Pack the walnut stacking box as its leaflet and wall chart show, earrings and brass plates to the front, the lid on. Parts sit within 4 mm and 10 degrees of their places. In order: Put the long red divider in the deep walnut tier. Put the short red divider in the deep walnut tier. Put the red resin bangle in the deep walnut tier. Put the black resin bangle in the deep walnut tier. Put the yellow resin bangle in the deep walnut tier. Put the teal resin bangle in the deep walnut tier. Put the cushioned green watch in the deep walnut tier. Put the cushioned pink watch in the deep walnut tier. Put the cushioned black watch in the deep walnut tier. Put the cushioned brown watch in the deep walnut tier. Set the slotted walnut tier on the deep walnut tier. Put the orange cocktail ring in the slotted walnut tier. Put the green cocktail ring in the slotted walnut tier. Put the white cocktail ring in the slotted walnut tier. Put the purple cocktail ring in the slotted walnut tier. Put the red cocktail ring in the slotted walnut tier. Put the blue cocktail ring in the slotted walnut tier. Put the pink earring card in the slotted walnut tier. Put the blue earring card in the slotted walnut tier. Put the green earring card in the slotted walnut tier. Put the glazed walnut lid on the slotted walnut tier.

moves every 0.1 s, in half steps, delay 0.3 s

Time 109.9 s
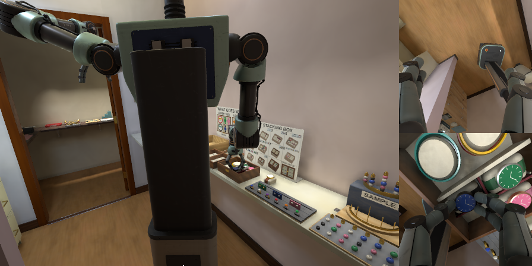C514 R546622509503600500600497498029t500475645i512522646m488522646e540550431 L361484503500600500600500495126t500575645i512426647m488426647e347436426

Rt500506499i500495499m500495499
Rt500502500i500498500m500498500
Rt500499500i500501500m500501500
Rt500498500i500502500m500502500
Rt500498500i500503500m500503500
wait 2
Rt500499500
R502498499
R502490499t500498500
R502478499
R500464497t500501500i500501500m500502500
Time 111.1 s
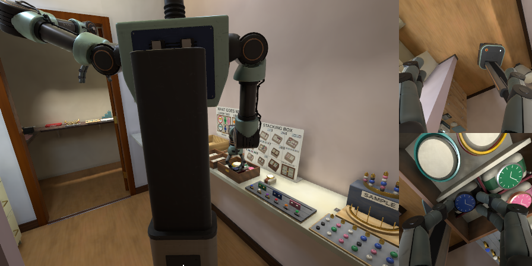C514 R546622509503600500600497498036t500472645i512525646m488525647e541550431 L361484503500600500600500495126t500575645i512426647m488426647e347436426

R500454497t500501500
R502452499i500501500
R502456499i500501500
R503466498
R503476498
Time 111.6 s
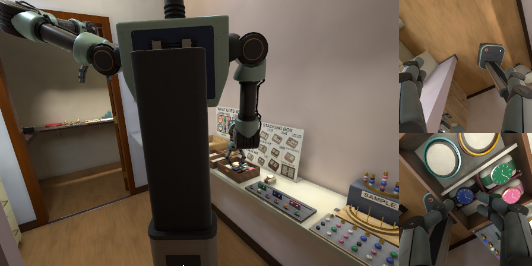C514 R546611509503600500600497498037t500472645i512526646m488527647e541550429 L361484503500600500600500495126t500575645i512426647m488426647e347436426

R503486498500500500500
R502494499
hold
hold
B501501500
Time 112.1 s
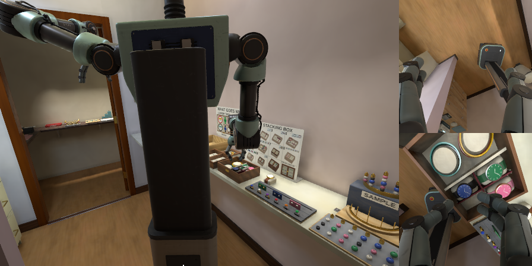C514 R546607509503600500600497498037t500472645i512527646m488527647e541550429 L361484503500600500600500495126t500575645i512426647m488426647e347436426

B507505501
B519513502
B531522503
B540529504
B544532504
B543531504
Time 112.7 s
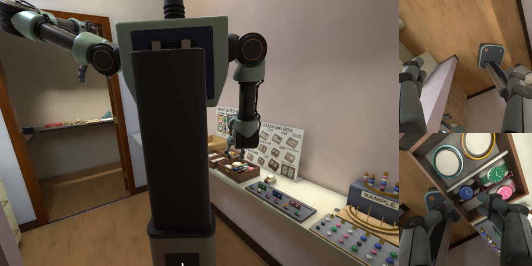C514 R542607515502600501600498499037t500472645i512527646m488527647e536550437 L358482508499600501600501496126t500575645i512426647m488426647e343436432

B535526503
B523517502
B510507501
hold
hold
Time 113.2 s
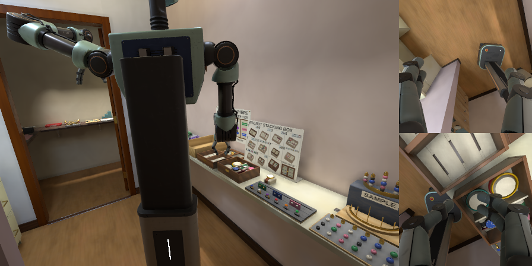C514 R524608540503600500600497500037t500472645i512527646m488527647e522550458 L339485532501600499600499497126t500575645i512426647m488426647e328437451

hold
hold
hold
hold
hold
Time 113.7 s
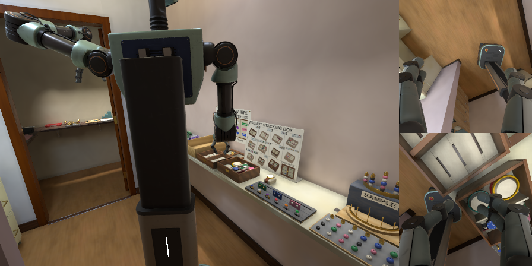C514 R526607537503600501600497500037t500472645i512527646m488527647e522550458 L342483527500600500600500497126t500575645i512426647m488426647e329436451

hold
hold
R515500487
R525502480500496500500 L500500500
R540506466500490500500
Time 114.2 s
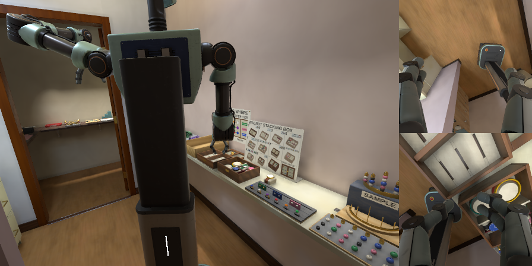C514 R525607538503600500600497500037t500472645i512527646m488527647e522550458 L341484529500600500600500497126t500575645i512426647m488426647e328437451

R554506456500486500500
R570508439501480502500
R579506432501474502500
R583506430498470501500
R584508429498466501500
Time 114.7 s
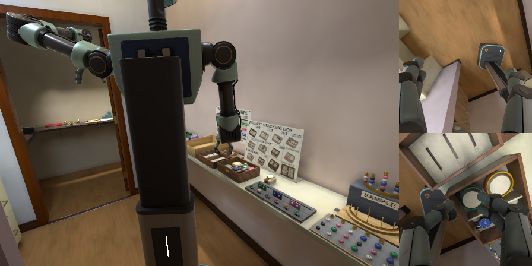C514 R535608530503600501600497508037t500472645i512527646m488527647e535550448 L340484530500600500600500497126t500575645i512426647m488426647e328437451

R583510430501466502500
R579508432501466502500
R578508434498464501500
R578510431498464501500
R578510434498464501500
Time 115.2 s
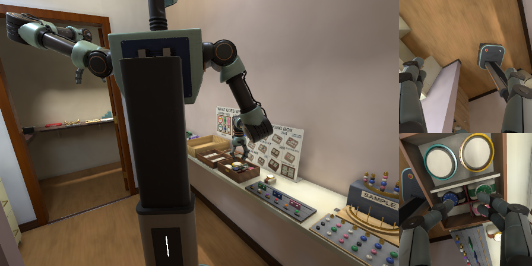C514 R557611512502600501593498537037t500472645i512527646m488527647e562538431 L341484529500600500600500497126t500575645i512426647m488426647e329436451

R576510435500464500500
R568510441501468502500
R562510445501470502500
R551510455500474500500
R542512462500478500500
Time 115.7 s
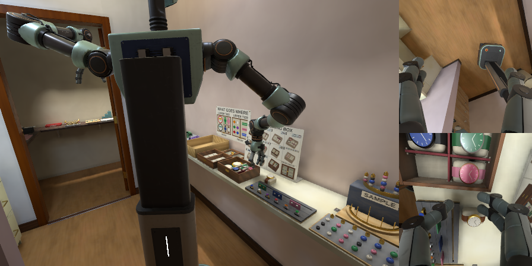C514 R577614494501600501575499566037t500472645i512527646m488527647e583516423 L341484529500600500600500497126t500575645i512426647m488426647e329436451

R530514473500484500500
R519512481500490500500
R509508489
hold
hold
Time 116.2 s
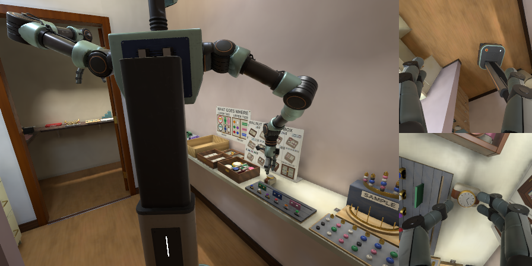C514 R589617485500600501560499580037t500472645i512527646m488527647e587508422 L341484529500600500600500497126t500575645i512426647m488426647e329436451

hold
hold
hold
R497498500
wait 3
R502516499
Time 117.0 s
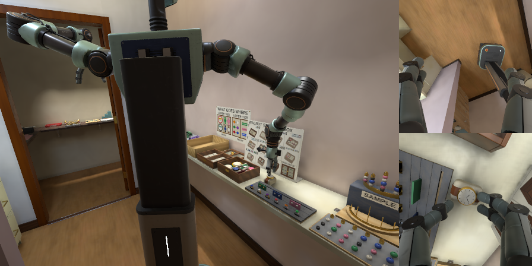C514 R589618484500600501560499580037t500472645i512527646m488527647e587509422 L341484529500600500600500497126t500575645i512426647m488426647e329436451

R502532499499500498500
R502532499
R500522500500500500500
R499512498
hold
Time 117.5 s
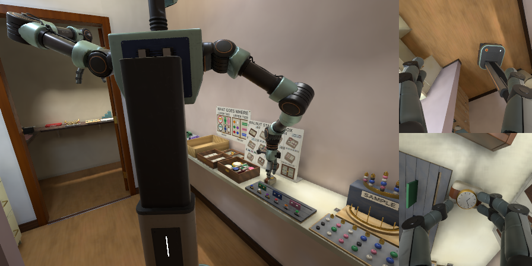C514 R590623484500600500560499580037t500472645i512527646m488527647e582516421 L341484529500600500600500497126t500575645i512426647m488426647e329436451

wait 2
Ri500497500m500497500
Ri500496500m500496500
hold
Ri500496500m500496500
Ri500501500m500496500
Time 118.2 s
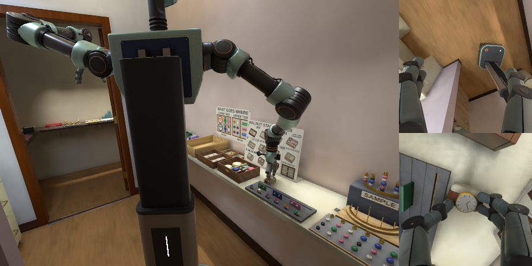C514 R589624484501600501560499580036t500472646i512524646m488524646e581517421 L341484529500600500600500497126t500575645i512426647m488426647e329436451

Rt500503500i500499500m500499500
Rt500506498i500497499m500497499
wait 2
Rt500505499
R500500497t500504500i500496500m500496500
R502492496t500505499i500496499
R500478497t500506499i500495499m500495499
R496456501t500508498i500494498m500494498
